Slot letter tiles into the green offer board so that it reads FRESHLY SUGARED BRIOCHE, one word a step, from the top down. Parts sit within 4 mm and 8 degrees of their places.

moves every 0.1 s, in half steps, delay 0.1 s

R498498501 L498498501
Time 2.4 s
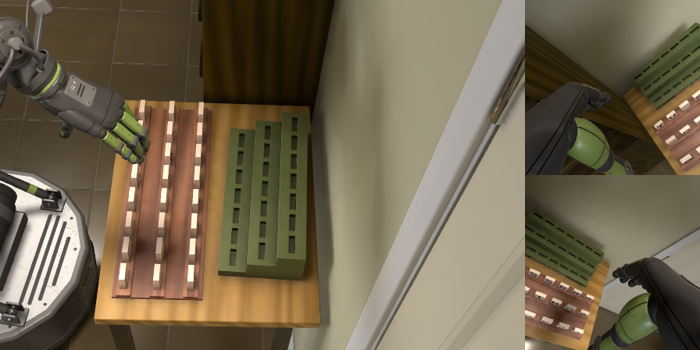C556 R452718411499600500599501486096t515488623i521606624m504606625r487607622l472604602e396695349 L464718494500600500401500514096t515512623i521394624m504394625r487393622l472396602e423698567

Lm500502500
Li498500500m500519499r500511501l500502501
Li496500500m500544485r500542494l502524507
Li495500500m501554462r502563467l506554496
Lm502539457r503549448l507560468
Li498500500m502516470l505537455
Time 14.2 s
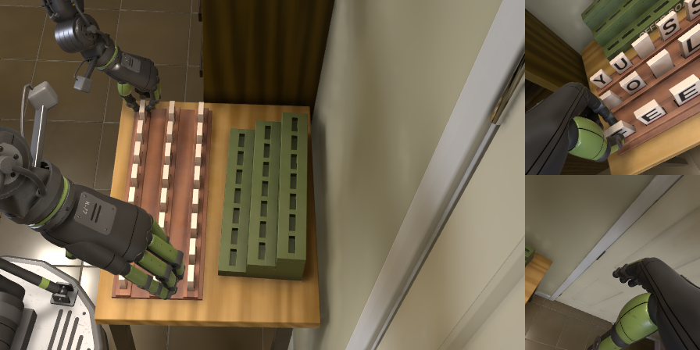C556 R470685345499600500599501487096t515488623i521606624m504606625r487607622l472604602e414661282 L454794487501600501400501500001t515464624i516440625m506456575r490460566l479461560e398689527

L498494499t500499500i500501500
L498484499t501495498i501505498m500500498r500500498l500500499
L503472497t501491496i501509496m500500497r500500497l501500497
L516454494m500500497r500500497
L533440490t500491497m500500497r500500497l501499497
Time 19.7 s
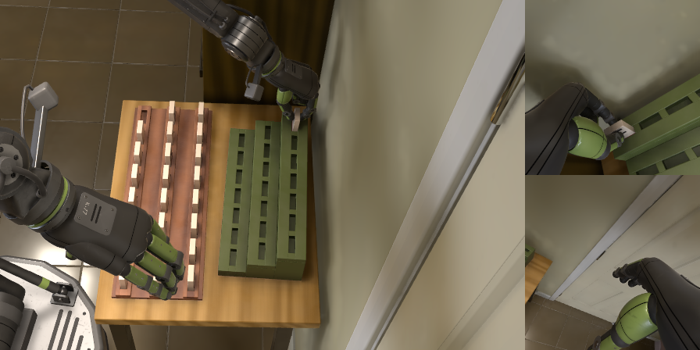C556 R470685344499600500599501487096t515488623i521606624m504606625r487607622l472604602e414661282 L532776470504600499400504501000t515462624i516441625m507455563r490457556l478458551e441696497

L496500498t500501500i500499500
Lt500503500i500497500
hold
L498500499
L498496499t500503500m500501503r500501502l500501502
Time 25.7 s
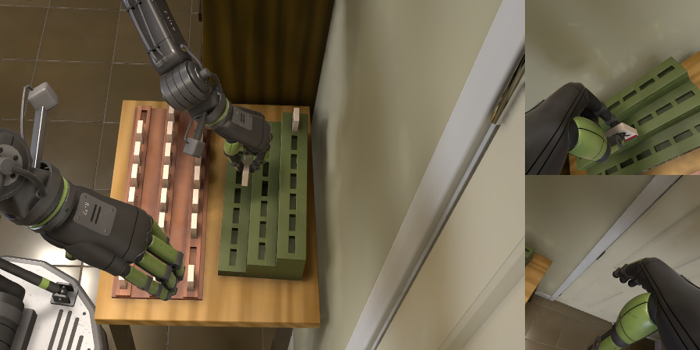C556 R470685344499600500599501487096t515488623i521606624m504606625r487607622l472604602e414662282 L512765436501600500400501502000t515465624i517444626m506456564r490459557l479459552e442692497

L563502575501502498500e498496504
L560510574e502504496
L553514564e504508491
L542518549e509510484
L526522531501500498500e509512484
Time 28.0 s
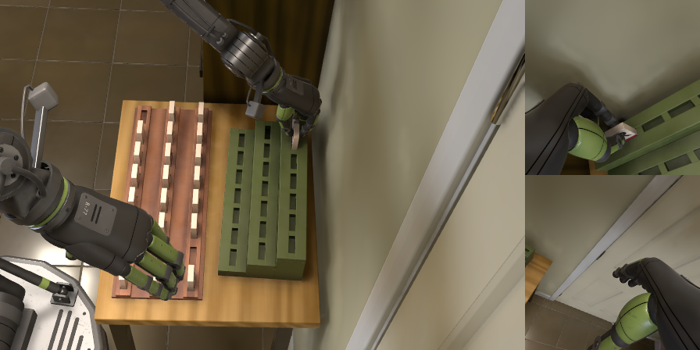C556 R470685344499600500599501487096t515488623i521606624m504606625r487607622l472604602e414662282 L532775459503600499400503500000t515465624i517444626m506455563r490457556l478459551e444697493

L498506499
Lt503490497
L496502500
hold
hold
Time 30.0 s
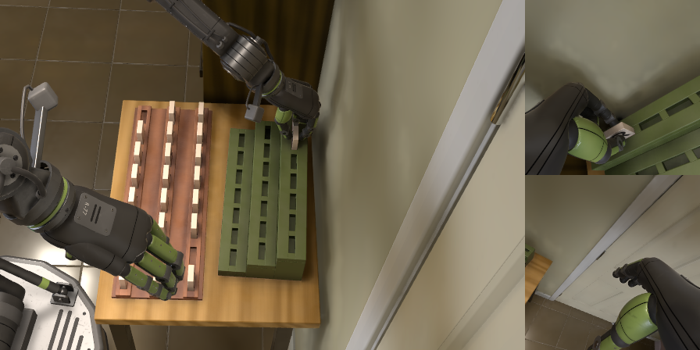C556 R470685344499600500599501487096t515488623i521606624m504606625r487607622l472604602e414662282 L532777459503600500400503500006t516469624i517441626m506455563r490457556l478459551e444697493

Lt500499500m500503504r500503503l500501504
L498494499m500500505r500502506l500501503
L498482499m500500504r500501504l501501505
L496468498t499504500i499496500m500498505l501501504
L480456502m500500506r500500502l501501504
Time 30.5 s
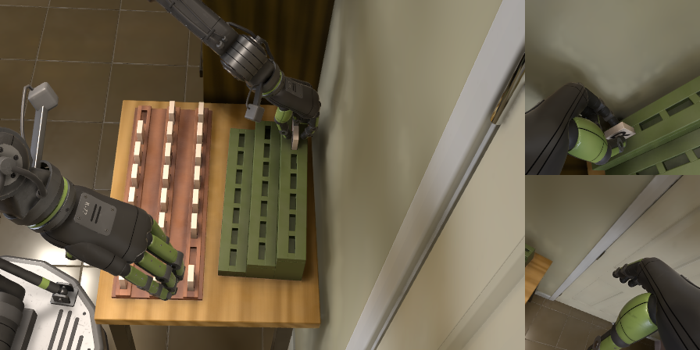C556 R470685344499600500599501487096t515488623i521606624m504606625r487607622l472604602e414662282 L532774459503600500400503500007t516469624i516437626m506456568r490460562l478460557e443696494

L456450505m500501504r500500502
L428458510m500501503r500500502
L407476514r500500502
L397492517501500503500r500500502e445486557
L395504516e443488552
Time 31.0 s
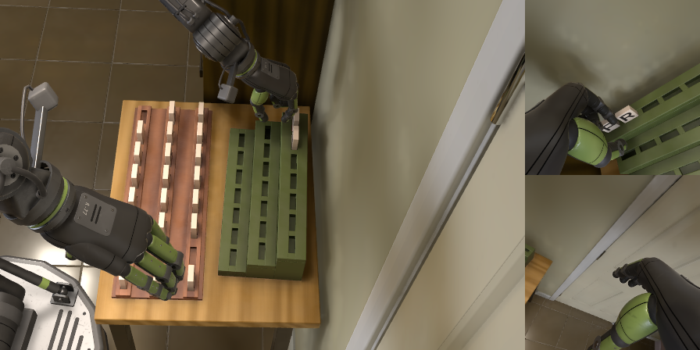C556 R470685344499600500599501487096t515488623i521606624m504606625r487607622l472604602e414662282 L515765462504600500400504500012t515473624i515434626m507457574r490460565l479461560e431690510

L395510516e441494546
L393516515e438496543
L395520516500502504500
L397524517
L400526516
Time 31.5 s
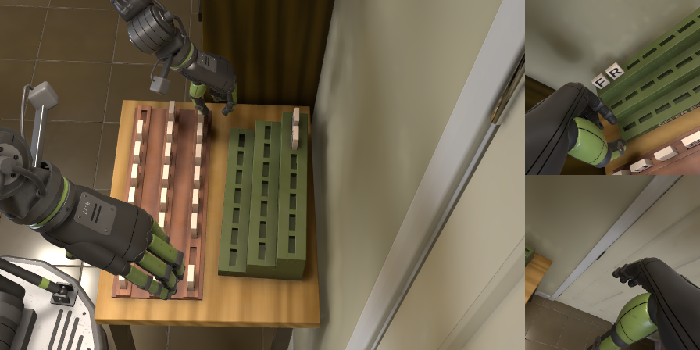C556 R470685344499600500599501487096t515488623i521606624m504606625r487607622l472604602e414662282 L487769467502600501400502500012t515473624i515434626m507457574r490460566l479461560e414689521

L400528514
L402534515
L407542514501500503500
L421544512
L440542509
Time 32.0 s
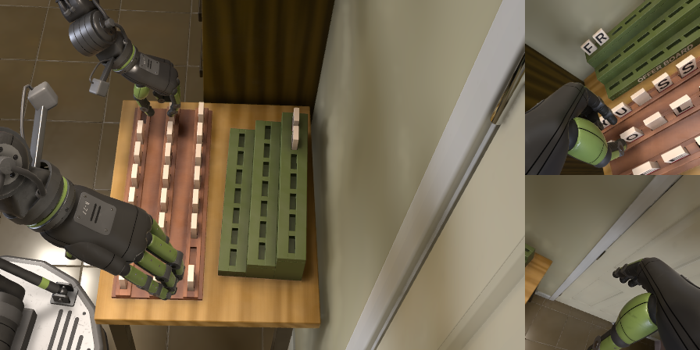C556 R470685344499600500599501487096t515488623i521606624m504606625r487607622l472604602e414662282 L461779471501600501400501500012t515473624i515434626m507457574r490460566l479461560e401689526

L461538505
L480530502
L491518501
hold
hold
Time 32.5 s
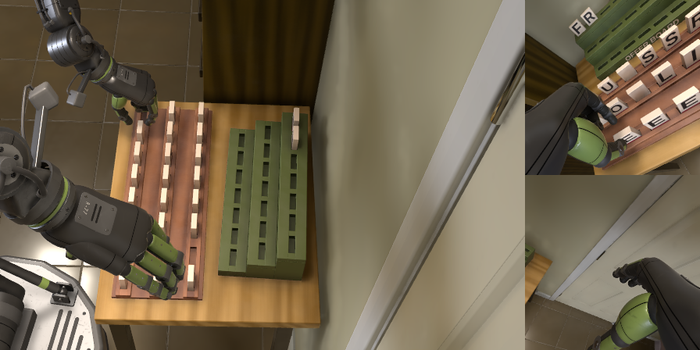C556 R470685344499600500599501487096t515488623i521606624m504606625r487607622l472604602e414662282 L454788472500600501400500500012t515473624i515434626m507457574r490460566l479461560e402691526

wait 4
L500496500
hold
L498498499
hold
hold
L498506499498502499500
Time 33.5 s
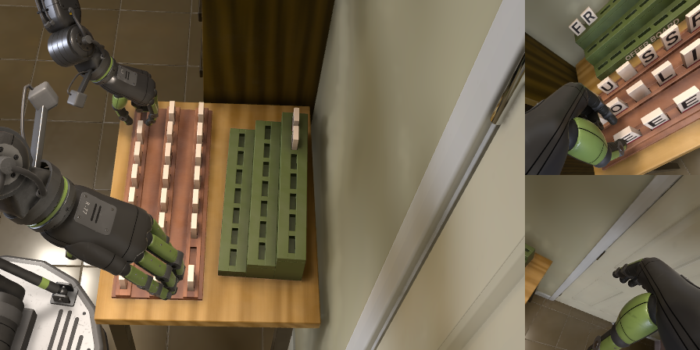C556 R470685344499600500599501487096t515488623i521606624m504606625r487607622l472604602e414662282 L454788473500600501400500500012t515473624i515434626m507457574r490460566l479461560e401691526

L497514501i500502499
L497520501t500498500
L497524501t500495500i500506500
L498520499i500504500
L497514497t500496500i500505500
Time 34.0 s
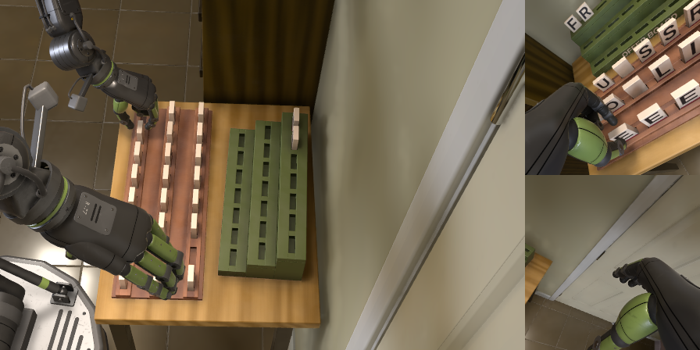C556 R470685344499600500599501487096t515488623i521606624m504606625r487607622l472604602e414662282 L454793473501600500400501501007t515470624i515438626m507457574r490460566l479461560e403694525

L498506499t500496500i501505500
Lt500496500
Lt500496500i501505500
L498496499t500499499i500502499
L498486499t501495498i501507497m500500499r500500499l500500499
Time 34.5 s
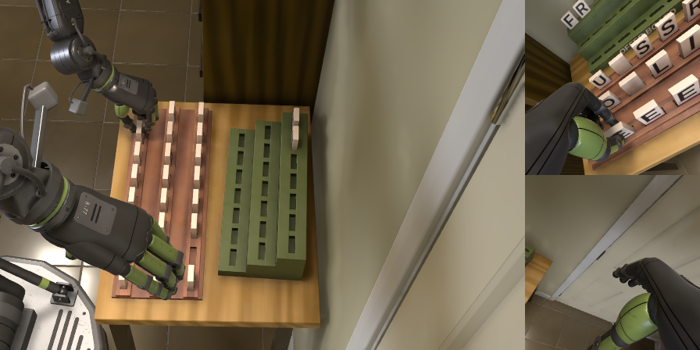C556 R470685344499600500599501487096t515488623i521606624m504606625r487607622l472604602e414662282 L454794473501600500400501501001t515465625i516443626m507457574r490460566l479461560e404694525

L501472498t501490497i501510496m500500497r500500497l501500497
L514454493
L529440488t501490497m500500497r500500497l501499497
L552436481m500500497r500500497l501500497e513482499
L572438474m500500497l500500498e532488492
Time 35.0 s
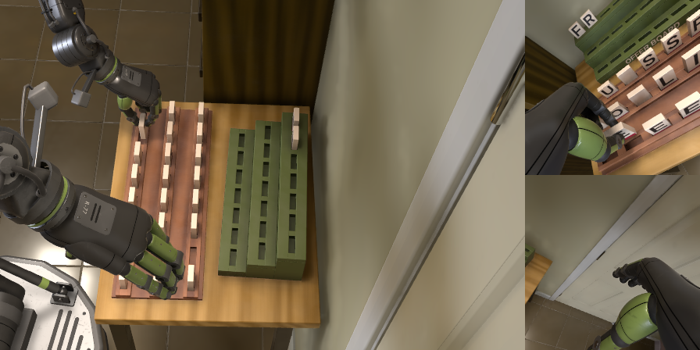C556 R470685344499600500599501487096t515488623i521606624m504606625r487607622l472604602e414662282 L459784471501600500400501501000t515465624i516444625m507456571r490460562l479461556e403689526

L584444471m500500497r500500497l500500498
L588450473
L587454470m500500497r500499497l500499498
L590456469
L591460470499500497500m500500497l500499498
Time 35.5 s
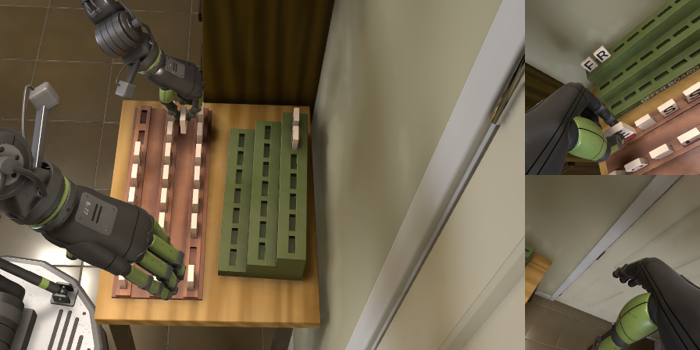C556 R470685344499600500599501487096t515488623i521606624m504606625r487607622l472604602e414662282 L482770464500600500400500501000t515464624i516444625m507456566r490460558l479460553e417690520

L591462470e562498461
L591466470501500498500m500499498r500499499l500499499e565496456
L592468468e564494451
L594472469e562498446
L594478469500500496500r499498499e560502441
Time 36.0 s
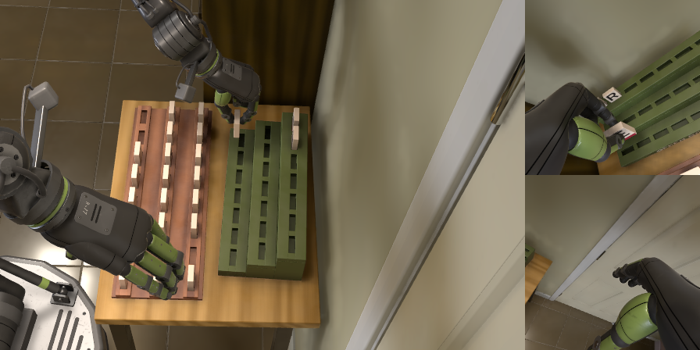C556 R470685344499600500599501487096t515488623i521606624m504606625r487607622l472604602e414662282 L508761455501600500400501502000t515464624i516444625m507455563r490459556l478459551e434689508

L594492469e559508434
L589510471e558514427
L561536479
L531554489
L510552498
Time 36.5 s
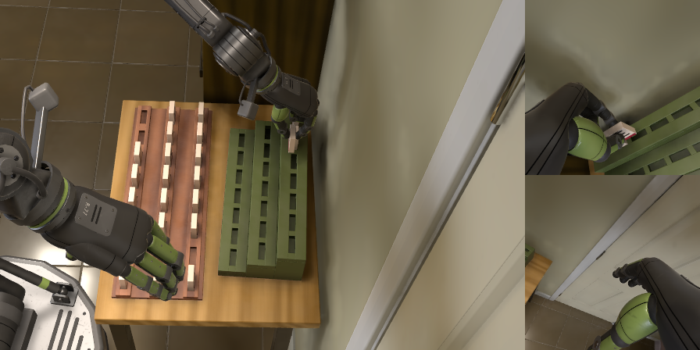C556 R470685344499600500599501487096t515488623i521606624m504606625r487607622l472604602e414662282 L530765448502600500400502502000t515464624i516444625m507455563r490457556l478459551e446693492

L499538502
L497520501
L497506501501500498500
hold
hold
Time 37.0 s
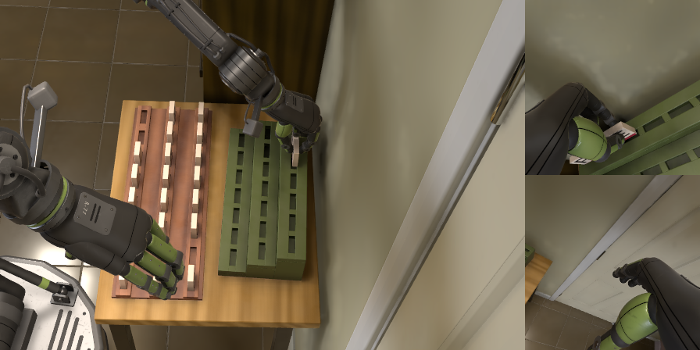C556 R470685344499600500599501487096t515488623i521606624m504606625r487607622l472604602e414662282 L531772447503600500400503502000t515464624i516444625m507455563r490457556l478459551e446696490

hold
hold
L496498500
hold
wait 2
L498500499499502502500
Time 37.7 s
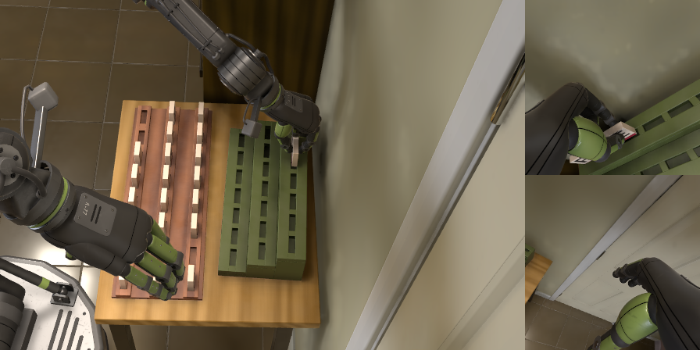C556 R470685344499600500599501487096t515488623i521606624m504606625r487607622l472604602e414662282 L531772448503600500400503502000t515464624i516444625m507455563r490457556l478459551e446697490

L500502500498504504500
L500504500498504506500
L500506500
L498508499
L498508499
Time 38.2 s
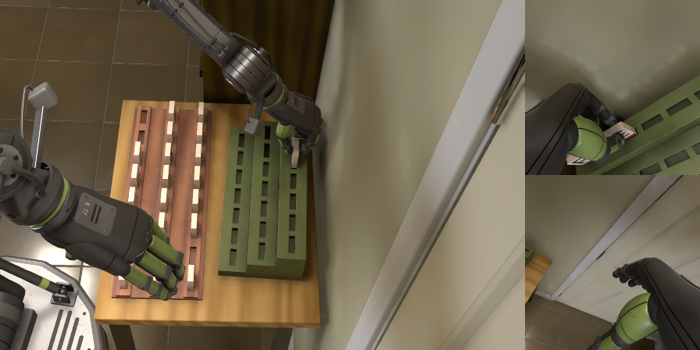C556 R470685344499600500599501487096t515488623i521606624m504606625r487607622l472604602e414662282 L531774448500600499400500504000t515464624i516444625m507455563r490457556l478459551e446697489

L498508499
L496508500
L497508501
hold
hold
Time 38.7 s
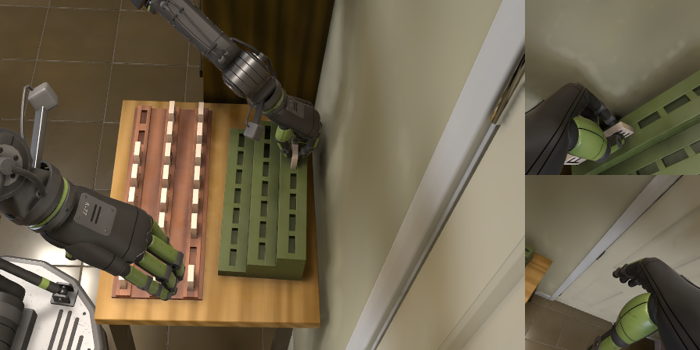C556 R470685344499600500599501487096t515488623i521606624m504606625r487607622l472604602e414662282 L532776448500600498400500504000t515464624i516444625m507455563r490457556l478459551e446699488

hold
Lt500495498i501506498
Lt500499500i500501500
Lt500502500i500498500
Lt500503500i499497500
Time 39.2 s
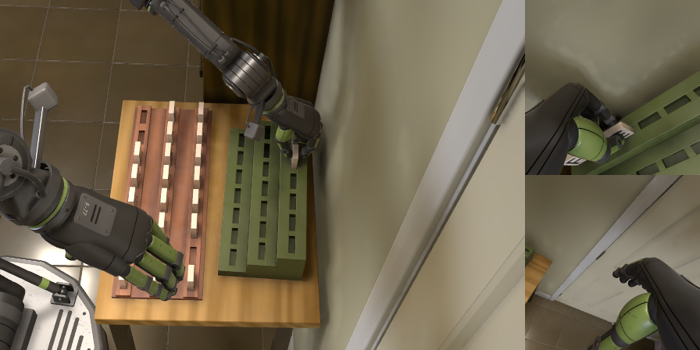C556 R470685344499600500599501487096t515488623i521606624m504606625r487607622l472604602e414662282 L532776448500600498400500504002t515466624i516443625m507455563r490457556l478459551e446699488

Lt500502500
Li500498500
L498490499i500498500m500500502r500501504l500500502
L496476498i500498500m500503504l500501503
L490462498t500505500i499494500m500501507r500502507l501502506e496476514
